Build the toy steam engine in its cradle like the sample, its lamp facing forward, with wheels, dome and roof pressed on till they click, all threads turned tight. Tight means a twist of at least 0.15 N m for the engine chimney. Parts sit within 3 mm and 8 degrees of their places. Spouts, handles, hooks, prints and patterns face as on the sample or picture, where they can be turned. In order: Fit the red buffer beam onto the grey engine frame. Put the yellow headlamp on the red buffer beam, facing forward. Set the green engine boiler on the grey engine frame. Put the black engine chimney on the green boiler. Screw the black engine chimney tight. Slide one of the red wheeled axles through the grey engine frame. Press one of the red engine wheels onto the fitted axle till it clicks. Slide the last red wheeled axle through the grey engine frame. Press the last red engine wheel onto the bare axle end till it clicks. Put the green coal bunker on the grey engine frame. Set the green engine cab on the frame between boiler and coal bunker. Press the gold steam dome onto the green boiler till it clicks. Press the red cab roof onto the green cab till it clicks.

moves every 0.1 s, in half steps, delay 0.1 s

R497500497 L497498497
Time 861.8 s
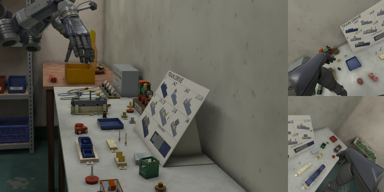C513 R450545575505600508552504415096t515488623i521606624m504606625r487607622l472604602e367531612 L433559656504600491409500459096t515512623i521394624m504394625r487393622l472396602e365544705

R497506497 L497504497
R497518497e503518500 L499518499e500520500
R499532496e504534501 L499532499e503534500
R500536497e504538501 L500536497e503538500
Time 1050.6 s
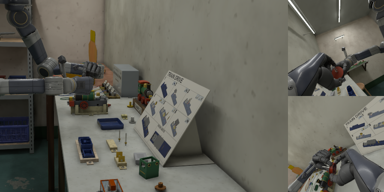C513 R440580641482517597598500519021t515521624i515571625m506543567r490540559l479539554e347584578 L439579645487548413490586550024t515480624i515428625m506455566r490458558l479459553e377582732

Rm500500497 B490498545
R494496503 B487498557
Rm500501498r499501499l500501499 B485498564
B485498568
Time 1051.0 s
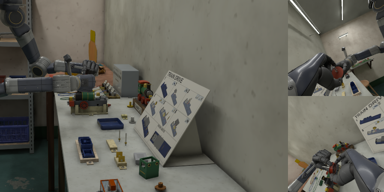C513 R437580657469517594595500531021t515522624i515571625m506543564r490541557l479540552e353584582 L436579661498548412484586548024t515480624i515428625m506455566r490458558l479459553e363582739

L497500500 B485498568
Rm500501500r500502499l500501499 B486498564
B488498555
B490498544
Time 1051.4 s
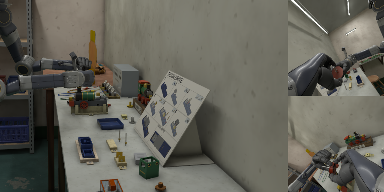C513 R430580679453517586588500548021t515522624i515571625m506544563r490542556l478541551e362584591 L428579683514548414476586544023t515480624i515427625m506455566r490458558l479459553e339582747

B493499530
B497500515
hold
hold
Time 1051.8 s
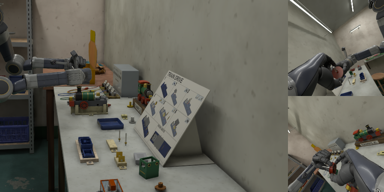C513 R423580692442517580581500558021t515522624i515571625m506545563r490543556l478542550e366584596 L421579696525548416471586541023t515480624i515427625m506455566r490458558l479459553e328582748

hold
hold
hold
hold
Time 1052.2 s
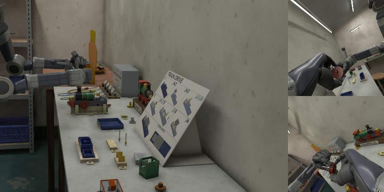C513 R424580692443517580581500558021t515521624i515571625m506545563r490543556l478542550e366584596 L421579696525548416471586541023t515480624i515427625m506455566r490458558l479459553e328582748

hold
hold
Lt500497500i500503500m500500501r500500501l500500501
Lt500499500i500501500m500500501r500500501l500500501
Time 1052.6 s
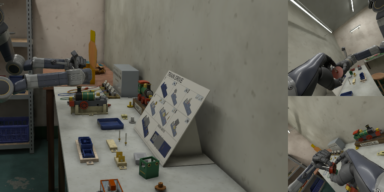C513 R424580692443517580581500558021t515522624i515571625m506545563r490543556l478542550e366584596 L421579696525548416470586541024t515480624i515427625m506455566r490458559l479459553e328582748

Lt500501500i500499500m500500499r500500499l500500499
Lt500503500i500498500m500500499r500500499l500500499
Lt500504500i500497500
Lt500506500i500495500m500500501r500500501l500500501
Lt500506500i500493500m500501505r500502503l501501504
Lm500500506r500502503
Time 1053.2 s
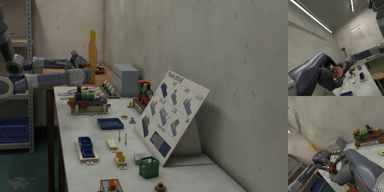C513 R424580692443517580581500558021t515522624i515571625m506545563r490543556l478542550e366584596 L421579696525548416471586541030t515484624i514423625m507455566r490458558l478460553e328582748

Lm500500506r500502503l500500503
Lm500500504r500500502l500500503
Lr500500502l500500502
Lr500500502
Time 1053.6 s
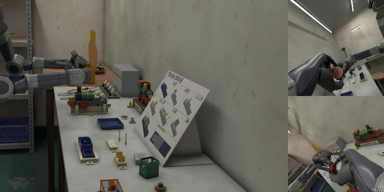C513 R424580692443517580581500558021t515522624i515571625m506545563r490543556l478542550e366584596 L421579696525548416471586541036t515488624i514418625m507456573r490461562l478460557e328582748

L496496504r500500502l500500501
L493486519
L491476538501498499500r500499501
L486464567507496498500r500499501
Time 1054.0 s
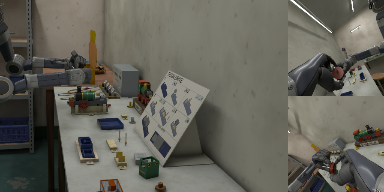C513 R424580692443517580581500558021t515522624i515571625m506545563r490543556l478542550e366584596 L421578697525548416470586541036t515488624i514418625m506456574r490461565l478460559e328582749

L486466584518490498500
L496496585534478497500r500500501e474484536
L507528579548470496500i501500500
L516548573552466498500
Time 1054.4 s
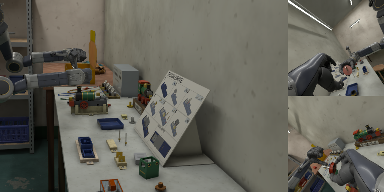C513 R424580692443517580581500558021t515522624i515571625m506545563r490543556l478542550e366584596 L420574715533559427468580550036t515488624i514418625m506456574r490460566l478460559e323580755

L520558566552466498500
L522566563551468499500
L522570563551466502500e480500503
L524574559552466503500
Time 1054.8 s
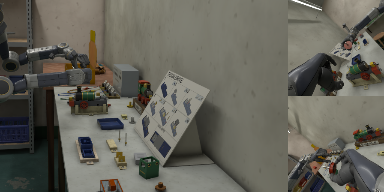C513 R423580692443517580581500558021t515522624i515571625m506545563r490543556l478542550e366584596 L425587732549580466454557568036t515488624i515418625m506456574r490460566l478460559e318579757

L525576558550468503500
L524576553548468505500
L524576548547470506500
L521570539541472506500
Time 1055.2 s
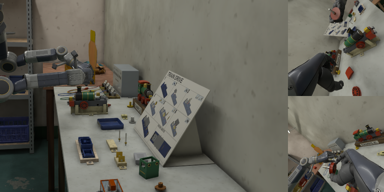C513 R423580692443517580581500558021t515522624i515571625m506545563r490543556l478542550e366584596 L431605747550586511435529570036t515488624i515418625m506456574r490460566l478460559e315580756

L518564531535476506500
L513558524533480506500
L509550517526482505500
L503536506517488503500
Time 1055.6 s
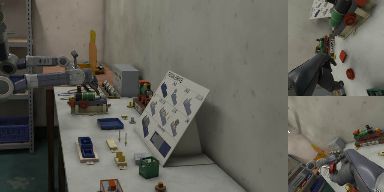C513 R424580692443517580581500558021t515522624i515571625m506545563r490543556l478542550e366584596 L436619756541580543422507562036t515488624i515418625m506456574r490460566l478460559e319583751

L500520500511494503500
L499508499
hold
hold
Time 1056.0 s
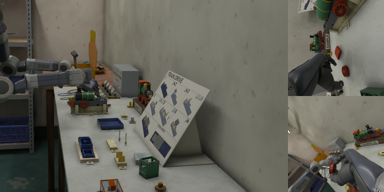C513 R424580692443517580581500558021t515522624i515571625m506545563r490543556l478542550e366584596 L436624757537577553419500558036t515488624i515418625m506456574r490460566l478460559e320584748

L497506500t500499500i500501500
L497512500500498500500t500496500i500504500r500500499l501500500
L499522499t500499500i500501500r499500500
L499528499r499500500
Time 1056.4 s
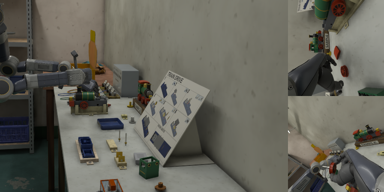C513 R423580692443517580581500558021t515522624i515571625m506545563r490543556l478542550e366584596 L436626757537577553418500557035t515487624i515419625m506456574r490460566l478460559e320584747

L499524499r500500501
L499516499
hold
hold
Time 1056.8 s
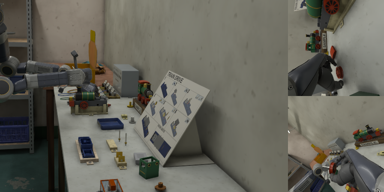C513 R424580692443517580581500558021t515522624i515571625m506545563r490543556l478542550e366584596 L436631757537577553418500557034t515487624i515419625m506456574r490460566l479460559e320585746

hold
Lt500491500i500508500
Lt500488500i500512500
Lt500499500i500502500r500500499
Lt500496499i500504499m500500499r500500498
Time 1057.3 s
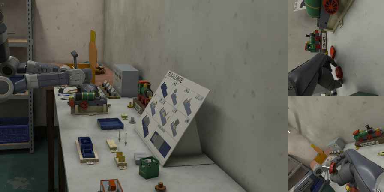C513 R423580692443517580581500558021t515522624i515571625m506545563r490543556l478542550e366584596 L436631757537577553418500557025t515481624i515426625m507456574r490460567l479460559e320585746

Lt501491498i501508498m500500497r500500497l500500497
Lt501488498i501511498r500500497
Lm500500497r500500497
Lt501490499i501510499m500500497r500500497l501499498
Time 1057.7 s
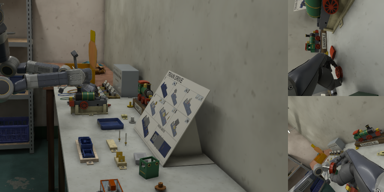C513 R424580692443517580581500558021t515522624i515571625m506545563r490543556l478542550e366584596 L436631757537577553418500557022t515479624i515428625m507456571r490460564l479460557e320585746

R501498493 L499492499497500500500m500500497r500500497l501499498
R508498483500502497500 L499478499t501490498i501510498m500500497r500500497l501499498
R522500468497506492500 L500460494486494503500t501489498i501511498m500500497r500500497l500500498
R536502451494510486500 L504448484465488508500
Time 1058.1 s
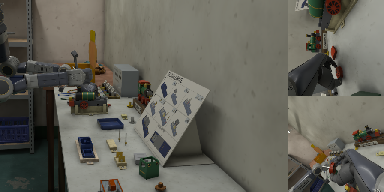C513 R425580691443517580582499558021t515522624i515571625m506545563r490543556l478542550e365584596 L436629757537577552418500557022t515479624i515428625m507456568r490460560l479459554e320584747

R548506444491514480500 L508446474451484511500t501490498i501509498m500500497r500499498l500500498
R554516449488516475500t502512498 L509450464445482511500t500494499i500505499l500499498
R556526459487520473500 L509456459442482508500t500495499i500504499m500499499r500498500l500499499e529484519
R555536469487522471500 L509462459439482505500m500500501l500500501
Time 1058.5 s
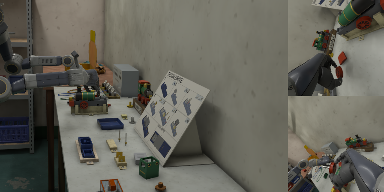C513 R433582681453528584586492551021t515522624i515571625m506545563r490543556l478542550e365583593 L437620752527591531413509548022t515479624i515428625m507456565r490460558l479459552e326581751

R548544482487522471500e496502501 L509468459439480503500m500500502
R542552494487522471500 L509472456441480498500r499500501
R534562505485522472500 L506476456442480494500
R527570518488520475500 L505482455442482491500
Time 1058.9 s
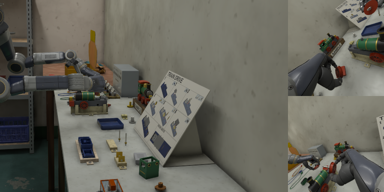C513 R448593675478547585590476537021t516522624i515571625m506545563r490543556l478542550e364584594 L440612740522597485406525523022t515479624i515428625m507456566r490458558l478459553e328581751

R518572528490518479500 L506488453442482488500
R508574535490514482500 L506494453443480487500
R499568538493510485500 L505502455447482485500i501506499m500500501l501500501
R492560537496508490500 L505512460453484483500
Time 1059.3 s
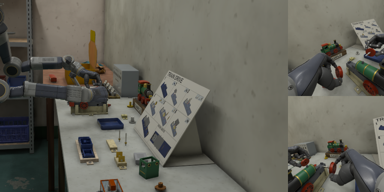C513 R453610681497557582589464528021t516522624i515571625m506545563r490543556l478542550e361587600 L442608728533579449407536496022t515479624i515428625m507456566r490459559l478459553e325586742

R491548530497506494500 L504516470466488487500
R493530521499504496500 L501514482480492492500t500493499
R495514511 L500508492491496495500m500500499l500500499
hold
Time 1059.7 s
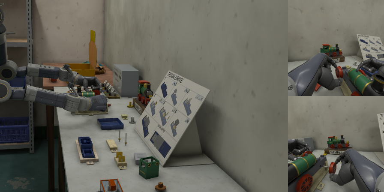C513 R452621688504559581588460525021t516522624i515571625m506545563r490543556l478542550e360588606 L443611721545560433411540477022t515479624i515428625m507456567r490459559l479459554e322589735

Lr500499499
L499498499500500500500
hold
L497498500
hold
R499496499
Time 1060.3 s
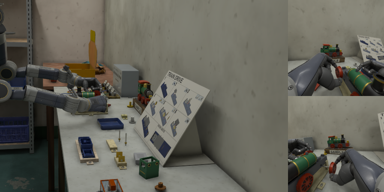C513 R452622688504559581588460525021t516522624i515571625m506545563r490543556l478542550e360588606 L443611721546559433412541476022t514479624i515428625m507456566r490458558l478459553e322589734

hold
hold
hold
R499498501500502500500 L497500497
R496500504500504500500 L497504497500502500500
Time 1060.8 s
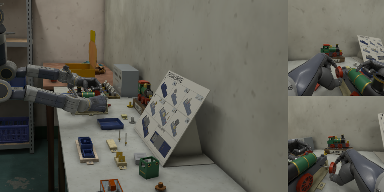C513 R452621688504559581588460525021t516522624i515571625m506545563r490543556l478542550e360588606 L443611721546559433412541476022t514479624i515428625m507456566r490458558l478459553e322589734

R493500507 L497506497500504500500
R495498509 L497506497
R496498510 L497508497
R496498510t500512498 L500508497
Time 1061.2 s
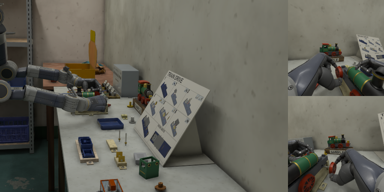C513 R452622690506559581588460523021t516522624i515571625m506545563r490543556l478542550e359588607 L443613720544559432412541477022t514479624i515428625m507456566r490458558l478459553e322589734

R495498509 L500506497
R495498509 L500506497
R495498509 L497508497
R495498509 L497508497
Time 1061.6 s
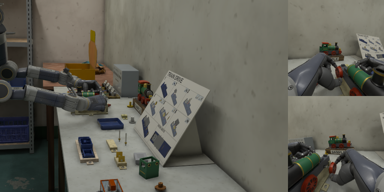C513 R451622692506559581588460523021t515522624i515571625m506545563r490543556l478542550e359588607 L443615720544559432412541477022t514479624i515428625m507456566r490458558l478459553e323589734

R495498509 L499506496
R495498509 L500506497
R496498510 L500506497
R496498510 L499506496
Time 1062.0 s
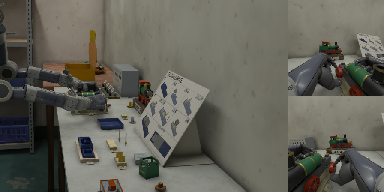C513 R450622694506559581589460523021t515522624i515571625m506545563r490543556l478542550e360588608 L444617719544559432412541477022t514479624i515428625m507456566r490458558l478459553e323589734

R496498507e507498498 L497506497
R495498509e506498497 L497508497
R495498509 L500508497
R495498509 L500506497
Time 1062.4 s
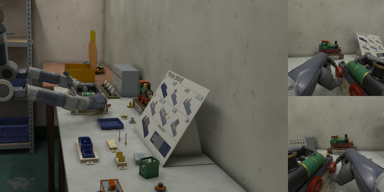C513 R450622696506559581588460523021t515522624i515571625m506545563r490543556l478542550e360588608 L443618719544559432412541477022t514479624i515428625m507456566r490458558l478459553e323589734

R496498510 L499506499
R496498510 L499506499
R495498509 L499506496
R496498507 L499506496
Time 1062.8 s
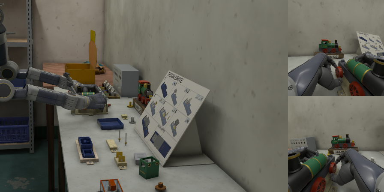C513 R449622699506559581588460523021t515522624i515571625m506545563r490543556l478542550e361588609 L444620718544559432412541477022t514479624i515428625m507456566r490458558l478459553e324589733

R496498507 L499506499
L499502499
hold
hold
hold
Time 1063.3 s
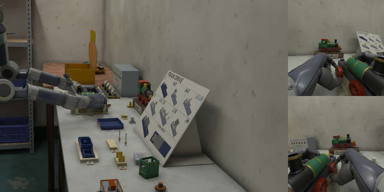C513 R449622700506559581588460523021t515522624i515571625m506545563r490543556l478542550e361588609 L444621718544559432412541477022t514479624i515428625m507456566r490458558l478459553e324589733

L499500499
L500500497
L500498494
L500498492
L501500490
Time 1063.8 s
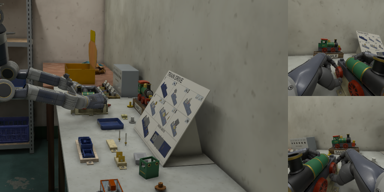C513 R449622700506559581588460523021t515522624i515571625m506545563r490543556l478542550e361588609 L444622717544559432412541477022t514479624i515428625m507456566r490458558l478459553e324589733

L501498490
hold
hold
hold
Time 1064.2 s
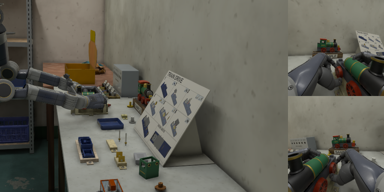C513 R449622700506559581588460523021t515522624i515571625m506545563r490543556l478542550e361588609 L444622716544559432412541477022t514479624i515428625m507456566r490458558l478459553e324589733

R497498500t502522494i503479494m500500501r500500501l501499501 L497500497t502488498i502512498
R496498501t504536487i505466487l501499502 L499500496t503479495i503520495
R497498503501502499500t505542482i506460482l500500501 L499498496500498500500t503476494i503524494m500500499r500500499l500500499
R494498506503504500500t505543481i506459481 L498498493499496499500m500499498r500500498
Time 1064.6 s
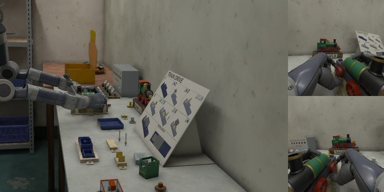C513 R449622700506559581589459523020t514523624i515570625m506545564r490543557l479541552e361588609 L445622715545559432412541477021t515478624i516429625m507456566r490458558l478459553e324589733

R490498513504510501500t506543481m500500499r500500499 L498500484496490499500t503473492i503525492m500499498r500499498l500499499
R486500520507518501500l500500499 L498502476493484499500t504469490i504528490
R484500526510520501500t509543481i506459481 L498504470491480497500t507465488i505532488m500500499
R481502531511518503500t510542482 L499506466490482496500t511461485i506536485r500500499
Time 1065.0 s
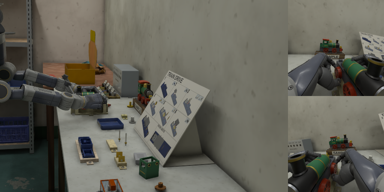C513 R448621701515555582591459511019t508524623i516570625m506545563r490543556l478542551e357590612 L444621714552556436415541466020t508478623i515429625m507455564r490457557l478458551e322590729

R479504536509512503500 L501506462491488497500t512459483i507540482l501500499
R480506539504506501500 L502508458494494500500
R478506540501500501500 L503508456497500500500
R480508541 L505508455497504500500t517463485
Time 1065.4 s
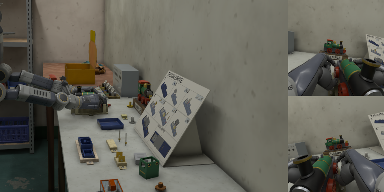C513 R447621702524551582592460498016t501527622i515572625m506545563r490543556l478541551e350591617 L444621713561552440420540455017t501473621i515427625m507455563r490457556l478458551e318591725

Rt518536485
R485506538
R492504531499488499500 L507506473500512500500
R498502520497484497500 L505504483503516500500
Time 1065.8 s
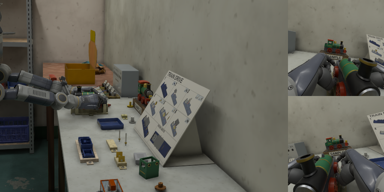C513 R447621702525551582592461497015t500531620i515575625m506545563r490543556l478541551e349591618 L444621712562552441421540453016t500471620i514425625m507455563r490457556l478458551e318591724

R503500514494476497500 L507502493507524501500
R507498507491472497500 L506502500509528503500e526490539
R504500507493480499500 L504502499506520503500
hold
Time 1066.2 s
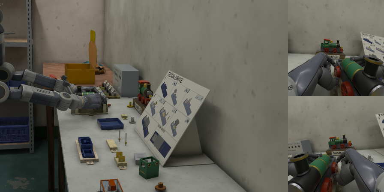C513 R448621701515555582591459511018t506526623i515572624m506545563r490543556l478541551e354590613 L444621714552555435415541466018t506474622i515427625m507455563r490457556l478458551e320590729

Lt510463485i506541483
Lt510462484
R496500510t508531489i504467489 Lt507470490i504532490
R497498503500498500500t502511498i501488498 L500500497t502490498i500511498
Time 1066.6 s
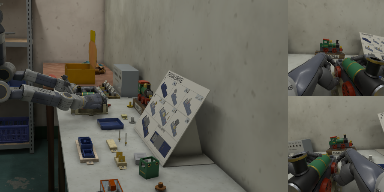C513 R448621701514555582591459512018t507525623i515572624m506545563r490543556l478541551e356590612 L444622714551556435415541468018t507474622i516427625m507455563r490457556l478458551e321590730

R499498496500500500500t500499500i501501500 L497498503500500500500t500501500i499499500
R500498494t500499500i501503500 L496500504t500501500i500497500
R498498493t500498499i501504500 L494500506t500502499i500497500
R503498483t500497499i500504500 L492498517t499503499i500496500
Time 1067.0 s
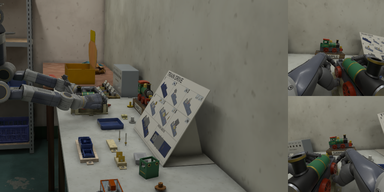C513 R448621700514555582591459512023t507522623i515574625m506545563r490543556l478541551e355590612 L444622715551556435415541468022t507477623i515424625m507455563r490457556l478458551e321590730

R505498472t504490500i500507500m500499505r500500503l501499504 L488496530503500500500t503510500i500495500m500501505r500502504l500502504
R505494466496494499500t506492501i500504500m500500506r500499504l500499503 L482494536509496505500t505508501i500497500m500502507r500501504l500501503
R504488465489488497500t506496501i500501500m500500506r500498507l501498505e507496481 L481492534516492510500t506505502i500500501m500502508r500502507l501502506
R502478463483484497500t504500501m500500506l500499503 L479492530517490511500t505501501m500500506l500501503
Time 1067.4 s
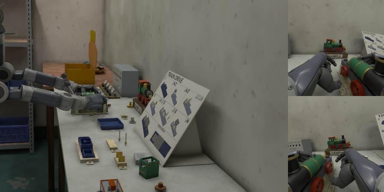C513 R449621694512557581590459516033t512514623i515580625m506545568r490542559l478540554e355590610 L441621721551560439414540467032t511485623i515420625m507457569r490459559l478460554e319590730

R498472459480480498500m500499505r500500503 L478490529517490511500t503500501i500501500r500500504
R493462449476476493500m500499504r500500502l500500502 L478490526519490512500m500499502r500500502l500500502
R488454441470470491500r500500502 L478488526519490512500r500500502
R485446435467466488500l501500502 L475490523519490512500
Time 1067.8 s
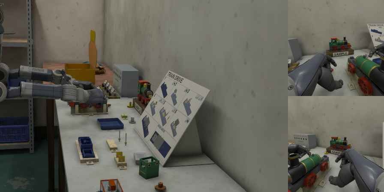C513 R448615686503568573585460534032t514514624i515579625m506544573r490541563l478539557e356589604 L438620728550571450414537466032t514485624i515421625m507456573r490459564l478461557e314591728

R480444434467466485500 L474490525520490514500r500500501l501500502
R479442435470464482500r500499501l501500502 L474488527520488517500r500500501
R478440437471464481500 L472488529522486518500
R475440440471464478500e532476456 L468490530524486521500
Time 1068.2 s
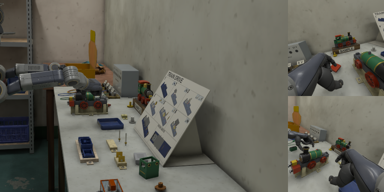C513 R444602669495586551566464566032t514514624i515579625m506543574r490540566l479539559e360586596 L431618735545583468413533463032t515485624i515421625m507456574r490460566l479461559e311592723

R473442441474462475500e530474454 L464490532527484524500
R473444441477462472500e523474459 L460488536529482528500
R472446443478462471500 L458488540532480531500
R469450443480460469500 L456492543535478536500
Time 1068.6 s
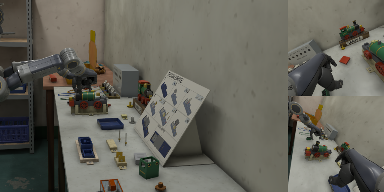C513 R439592656500594534543469585032t514514624i515579625m506543574r490540566l479539560e365581587 L424616742533594488412526459032t515485624i515421625m507456574r490460566l479461560e310592721

R469456445482460466500 L454496545536476540500
R474468452487462465500 L457504542535476542500
R478482459489464468500 L464514535530476540500
R485498475494474477500 L478520520523482531500
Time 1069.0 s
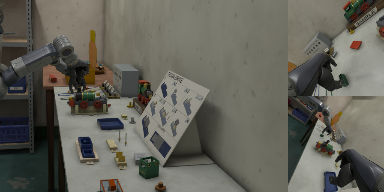C513 R433583642518596522505477597032t514514624i515579625m506543574r490540566l479539560e365578580 L413616754501598520416512447032t515485624i515421625m507456574r490460566l479461560e314591725

R491508489497486486500 L490520510515490520500
L496514504
R496500501499498499500
hold
